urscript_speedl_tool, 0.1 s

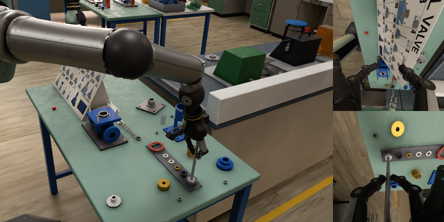R 143 632 826, 18 98 11, -55 1 83, 9, tips 0 -15 145, 23 102 129, 0 12 147, -23 103 129. L -360 476 1374, 15 97 -21, 83 0 56, 47, tips 0 33 145, 23 -103 129, 0 -32 147, -23 -103 129. Base. Camera 778, 4 50 86, 100 -7 0

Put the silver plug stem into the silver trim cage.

speedl(in_tool([0.000, 0.000, 0.000, 0.00, 0.00, 0.00]), a=5) # right
rq_move(255) # right
set_thumb([0.000, 0.016, -0.009]) # right
set_index([0.000, -0.010, 0.005]) # right
set_middle([0.000, -0.021, -0.022]) # right
set_ring([0.000, 0.000, 0.000]) # right
speedl(in_tool([0.000, 0.000, 0.000, 0.00, 0.00, 0.00]), a=5) # left
rq_move(158) # left
set_thumb([0.000, 0.000, 0.000]) # left
set_index([0.000, 0.000, 0.000]) # left
set_middle([0.000, 0.000, 0.000]) # left
set_ring([0.000, 0.000, 0.000]) # left
set_base([0.000, 0.000, 0.00])
